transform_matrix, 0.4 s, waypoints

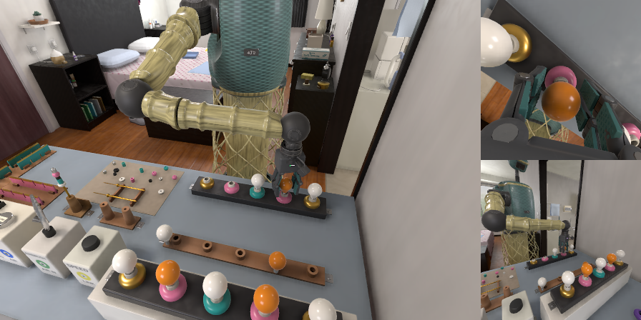R 652 103 80, 0 0 -100, 16 -99 0, 54. Camera 1251 -50 656, -79 0 -61, 1 100 -1
matrix: 0.988 0.156 0.002 0.652 0.156 -0.988 -0.001 0.103 0.001 0.002 -1.000 0.080; gripper: 0.054

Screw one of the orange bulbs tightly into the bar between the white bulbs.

matrix: 0.559 0.829 0.004 0.652 0.829 -0.559 0.001 0.103 0.003 0.003 -1.000 0.080
